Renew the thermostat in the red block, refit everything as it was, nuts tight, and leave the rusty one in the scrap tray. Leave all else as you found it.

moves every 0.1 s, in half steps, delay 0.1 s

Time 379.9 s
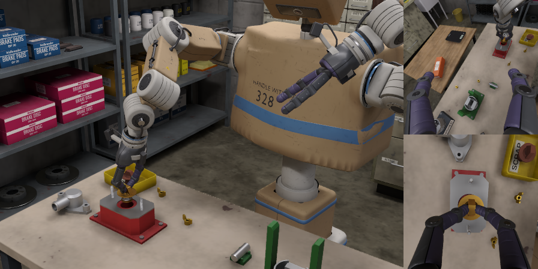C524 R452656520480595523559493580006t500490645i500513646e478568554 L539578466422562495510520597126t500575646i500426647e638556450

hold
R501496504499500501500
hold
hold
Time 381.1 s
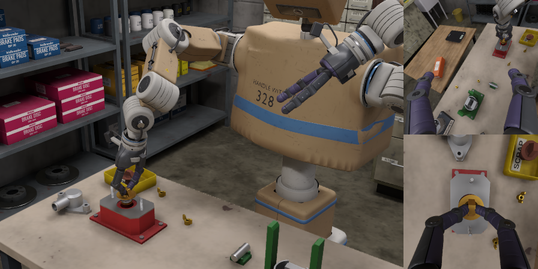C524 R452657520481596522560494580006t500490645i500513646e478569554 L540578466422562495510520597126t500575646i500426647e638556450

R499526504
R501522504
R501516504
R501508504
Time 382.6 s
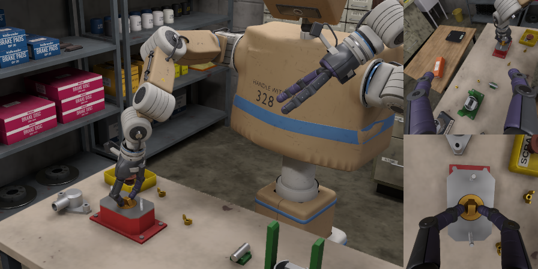C524 R452664520482596521560493580026t500479646i500521646e476574554 L539578466422562495510520597126t500575646i500426647e638556450

hold
hold
R501482504t500487500i500512500
R499464504t500482500i500518500
R494454508497494500500
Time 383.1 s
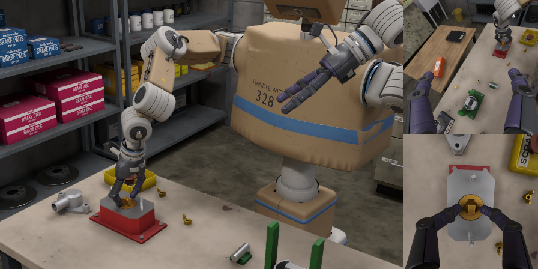C524 R452663520482596521560493580035t500474646i500525646e476573554 L539578466422562495510520597126t500575646i500426647e638556450

R484456516496484499500i500509500
R465464527493466499500
R446474537492450500500
R435488545490436501500
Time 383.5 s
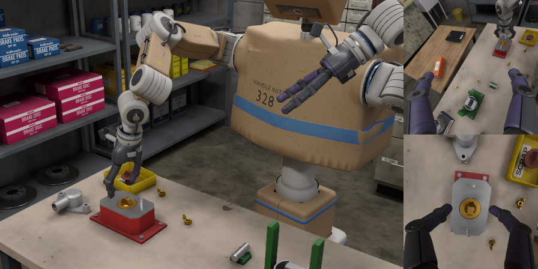C524 R448654522480597516550496587065t500459646i500540646e471565560 L540578466422562495510520597126t500575646i500426647e638556450

R428498550492430503500e436494595
R425506552492426508500e434514603
R424514554493426513500e438530608
R424520551493426516500e446540608
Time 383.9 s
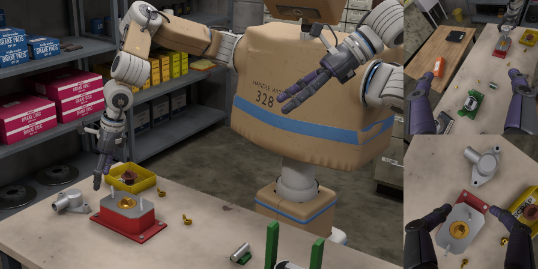C524 R433654530474597499504502600065t500459646i500541647e458562579 L539578466422562495510520597126t500575646i500426647e638557450

R425526550496428518500e455556605
R434530544497438520500e469554591
R446534537499448518500e482546575
R463532525499464513500e489540548
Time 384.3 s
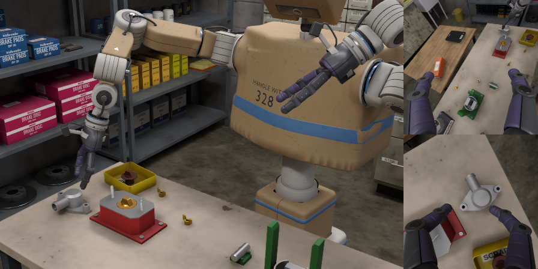C524 R417659539468593481456503590065t500459646i500541647e448571601 L539578467422562495510520597126t500575646i500426647e639557450

R483528514499480507500e493534524
R494516506
hold
hold
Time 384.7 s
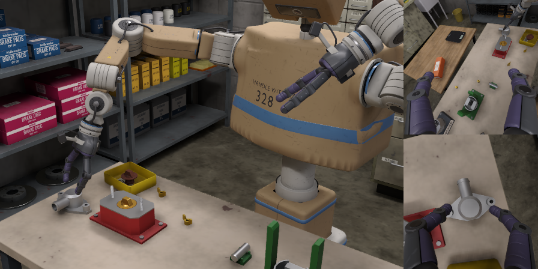C524 R411665542467591475440500580065t500459646i500541647e446578608 L539578467422562495510520597126t500575646i500426647e638557450

hold
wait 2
R503496497
hold
hold
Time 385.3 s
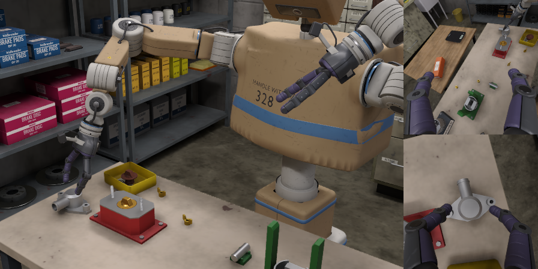C524 R411665542466591475440500580065t500459646i500541647e446578608 L539578467422562495510520597126t500575646i500426647e638557450

hold
R503512500t500505500i500495500
R503526500
R503534500t500505500i500495500
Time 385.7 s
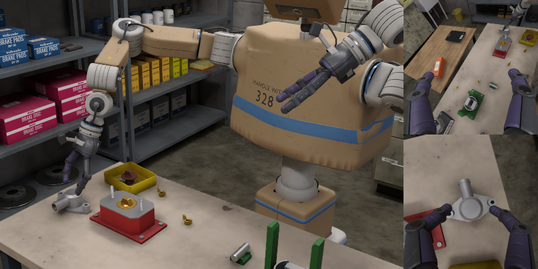C524 R412666541466591475440500580064t500460646i500540647e446578607 L539578467422562495510520597126t500575646i500426647e638557450

R501532501t500505500i500495500
R501518501t500505500i500495500
Rt500505500i500495500
Rt500505500i500499500
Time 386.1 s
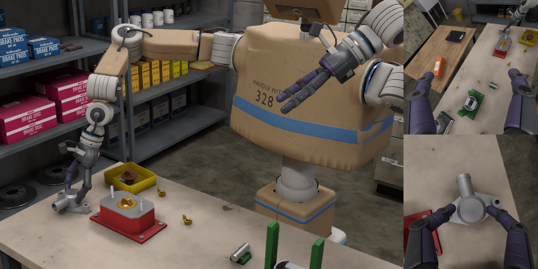C524 R412673541467591475441500580051t500467646i500534647e446582606 L539578467422562495510520597126t500575646i500426647e638557450

Rt500501500i500499500
Rt500512497i500481495
Rt500523492i500463487
Rt500532487i500453478
Ri500455479
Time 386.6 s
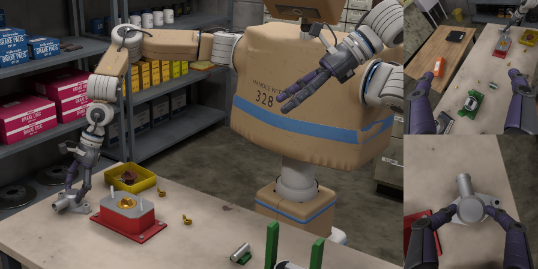C524 R412673541466591475440500580044t500470646i500531646e446582606 L539578467422562495510520597126t500575646i500426647e638557450

Rt500533487i500454478
hold
R501494501
R501482501
R504466501
R513444496
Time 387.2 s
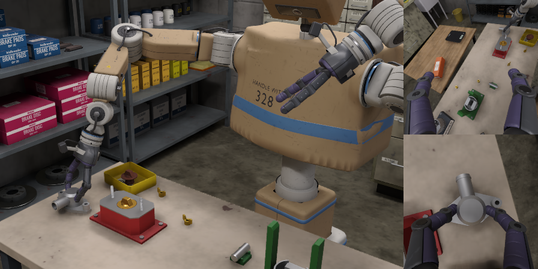C524 R412671541467591475440500580043t500471645i500531646e446581606 L539578467422562495510520597126t500575646i500426647e638557450

R525426489
R547414476
R568416463
R586424453
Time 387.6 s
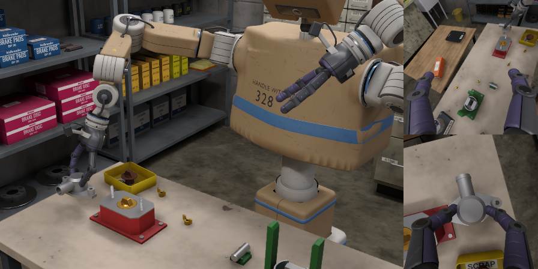C524 R418657538466591474440501580043t500471645i500531646e446574607 L539578467422562495510520597126t500575646i500426647e639557450

R596436449500498500500e518454442
R603450445e523460429
R600466445e527466422
R590482452
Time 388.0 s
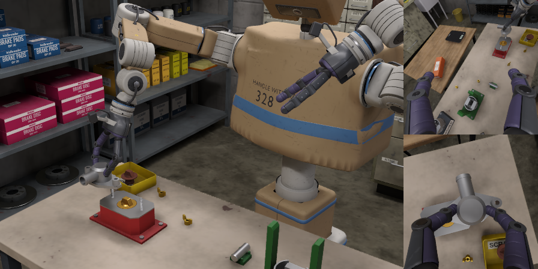C524 R438645528466590474440501580043t500471645i500531646e450565597 L539578467422562495510520597126t500575646i500426647e638557450

R575498462
R548512477
R525518489
R510512499
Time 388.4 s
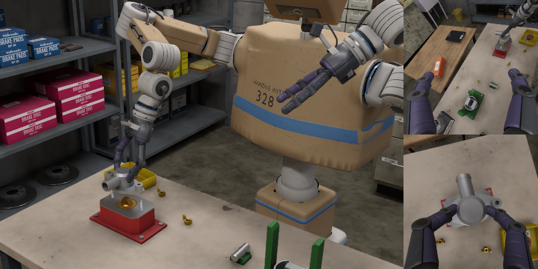C524 R452646521466591474440500580043t500471645i500531646e455562584 L540578466422562495510520597126t500575646i500426647e638557450

hold
hold
R500496503500498500500
R500496503
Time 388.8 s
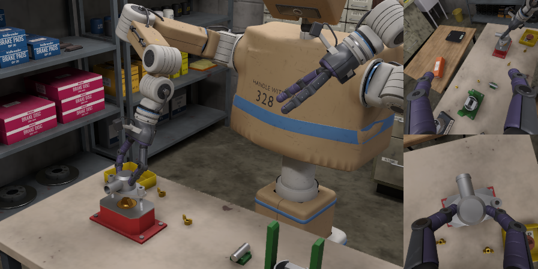C524 R452647521466591474440500580043t500471645i500531646e455564583 L539578466422562495510520597126t500575646i500426647e638557450

hold
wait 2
R500496503
R499496504
hold
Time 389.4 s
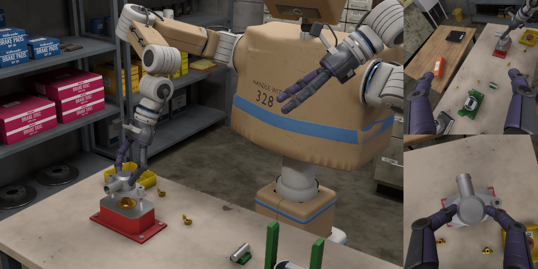C524 R452647521467591474439500579043t500471645i500531646e455564583 L539578466422562495510520597126t500575646i500426647e639557450

hold
hold
R503506503
R503516503
R501522501
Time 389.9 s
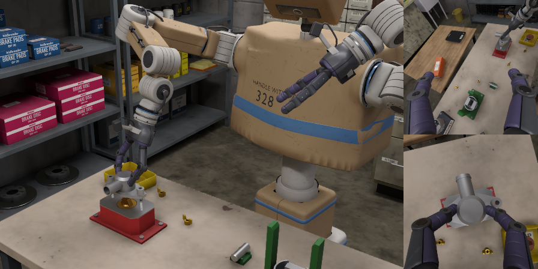C524 R452649521467591474439500579043t500471645i500531646e455564583 L539578466422562495510520597126t500575646i500426647e639557450

R501522501
R500522503
R501522504
R500520503
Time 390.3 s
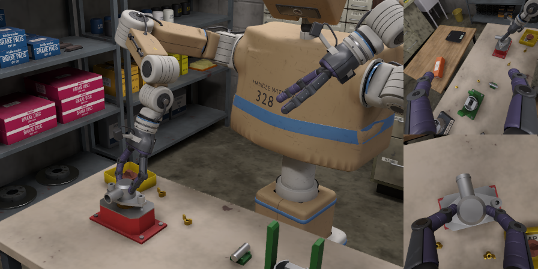C524 R452654521467591474439500579043t500471645i500531646e454568582 L539578466422562495510520597126t500575646i500426647e638557450

R503518503
R503510503
hold
R500496503
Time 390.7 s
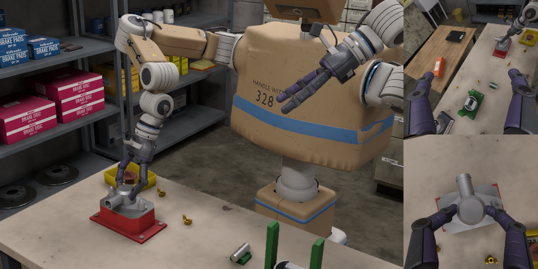C524 R452658521467591474439500579043t500471645i500531646e454570581 L539578466422562495510520597126t500575646i500426647e639557450

hold
R500498503t500525491i500463486
Rt500509498i500487497
Rt500499500i500501500
Rt500497500i500503500
Rt500495500i500504500
Rt500489500i500509500
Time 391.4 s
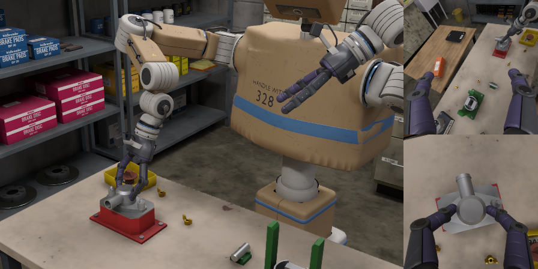C524 R452658521467591474439500579049t500468646i500534646e454570581 L539578466422562495510520597126t500575646i500426647e638557450

hold
Rt500494500i500505500
Rt500499500
hold
R500494503
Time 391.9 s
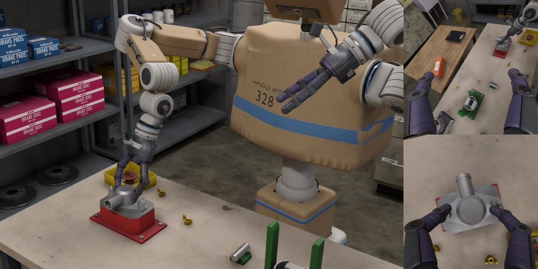C524 R452658521467591474439500579066t500458646i500541646e454570581 L539578466422562495510520597126t500575646i500426647e638557450

R501482501
R501470501
R500464503
R500464503
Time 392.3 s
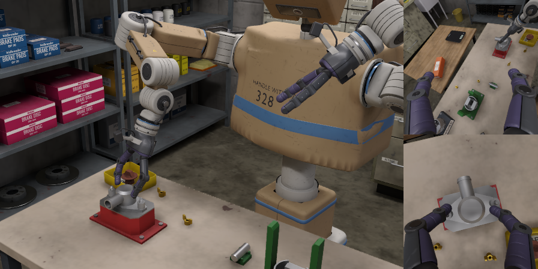C524 R452654521467591474439500579066t500458646i500541646e454569582 L539578466422562495510520597126t500575646i500426647e638557450

R501474501
hold
hold
hold
R507490504500506497500t500512500i500488500e507486496
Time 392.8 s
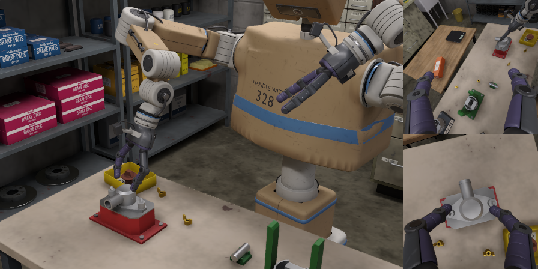C524 R452650521467591474439500579066t500458646i500541646e455566583 L539578466422562495510520597126t500575646i500426647e638557450

R517482503499514493500e513476490
R534486500496528484500t500512500i500488500e518478479
R551498497496542476500t500503500i500496500e517492472
R565516497496556470500t500513497i500481495e520502460
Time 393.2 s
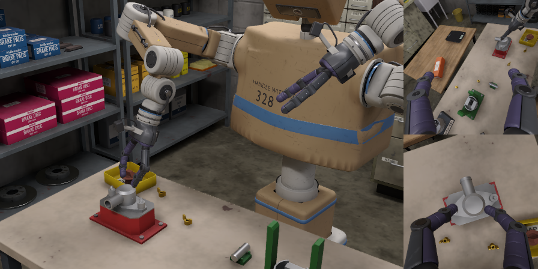C524 R456648521469592476448504585044t500470646i500530646e457562581 L539578467422562495510520597126t500575646i500426647e638556450

R576528497499564467500t500504500i500495500e523504455
R579536497500568469500t500511497i500484495
R579540497501568470500t500497501i500503502
R579548497504568470500t500497501i500505502e518538453
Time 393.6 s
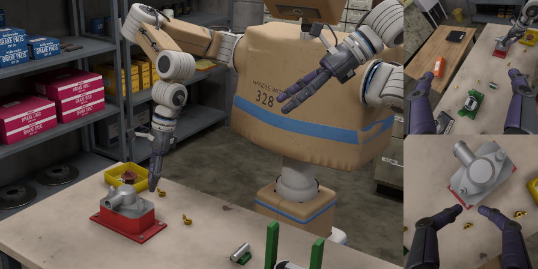C524 R470654520481597486490512599024t500479645i500519645e461563573 L539578466422562495510520597126t500575646i500426647e638557450

R574552497507566473500t500495502e523532455
R564552499507558479500
R552548499507548484500
R534542500504532490500
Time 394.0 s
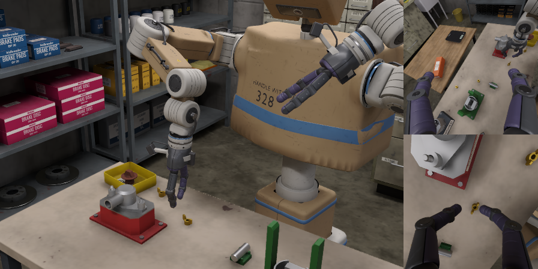C524 R486665520495600497537505593031t500476646i500523646e466571564 L540578466422562495510520597126t500575646i500426647e638557450

R518532501503518494500
R506516503
R503504503
hold
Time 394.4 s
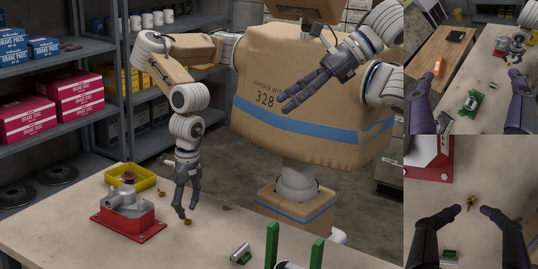C524 R491672520500600501551500586032t500475646i500524647e467577561 L539578466422562495510520597126t500575646i500426647e638556450

hold
R500510503t500505500i500495500
R500524503
R500532503t500505500i500495500
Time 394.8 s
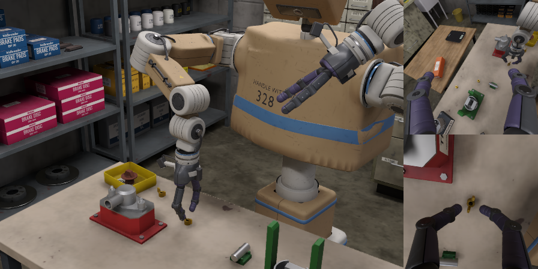C524 R491674520500600500551500586027t500478646i500522647e467578561 L540578466422562495510520597126t500575646i500426647e638557450

R500530503t500505500i500495500
R500516503t500504500i500495500
R500504503t500505500i500495500
Rt500504500i500495500
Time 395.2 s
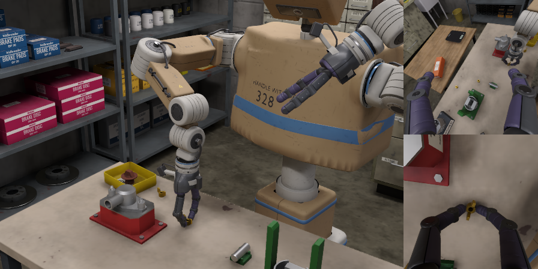C524 R491679520500600500551500586016t500484646i500516647e467582560 L539578466422562495510520597126t500575646i500426647e638557450

Rt500505500i500495500
Rt500503499i500494498
Rt500509496i500485493
Rt500514493i500477488
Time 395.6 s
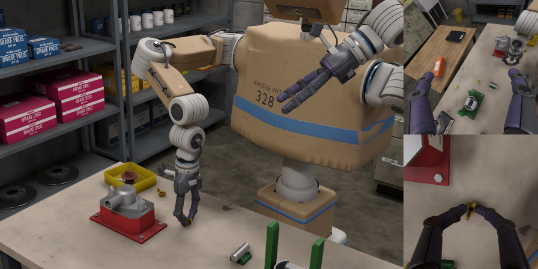C524 R491679520500600500551500586012t500486646i500514647e467582560 L540578466422562495510520597126t500575646i500426647e638557450

Rt500515492i500477488
Rt500516493i500477489
hold
R500496503
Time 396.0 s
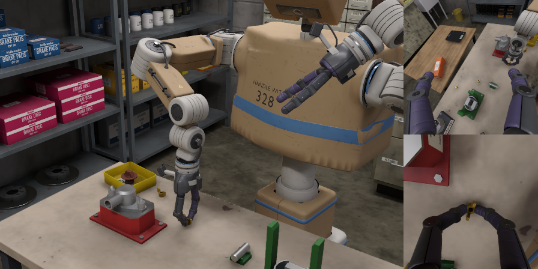C524 R491679520500600500551500586009t500487645i500513646e467582560 L539578466422562495510520597126t500575646i500426647e638557450

R500484503
R499470501
R489452500499502499500
R476438499499504499500
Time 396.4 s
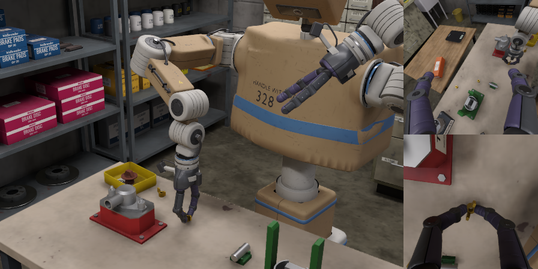C524 R491675520500600500551500586009t500487646i500513646e467580560 L539578466422562495510520597126t500575646i500426647e638557450

R452426494499506501500
R431420490499510501500
R419428487500512500500
R415436486499512499500
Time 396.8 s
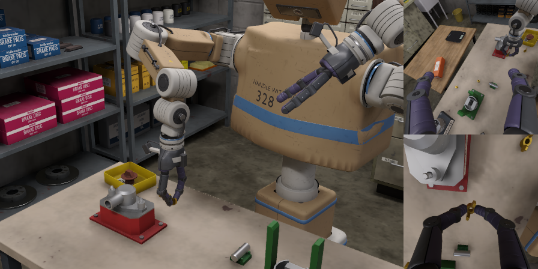C524 R480660517500600499556501583009t500487646i500513646e464571565 L539578466422562495510520597126t500575646i500426647e638557450

R419452487499510501500
R431468490499508501500
R455490494499506501500
R475506497499504501500
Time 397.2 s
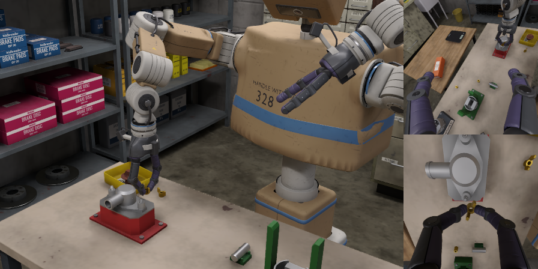C524 R464652514500600498562501579009t500487646i500513646e464566567 L539578466422562495510520597126t500575646i500426647e638557450

R489508500
R497502503
hold
hold
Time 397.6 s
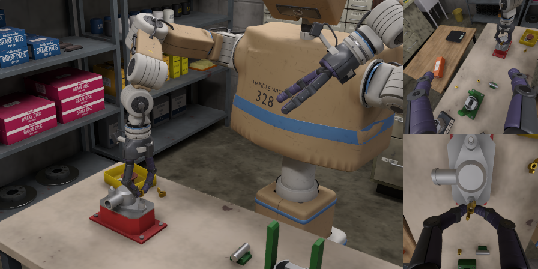C524 R462654513500600498562502578009t500487646i500513646e464567566 L539578466422562495510520597126t500575646i500426647e638557450

R500506503500500500500
R500512503501500499500
R500514503501502499500
R501510504501506499500
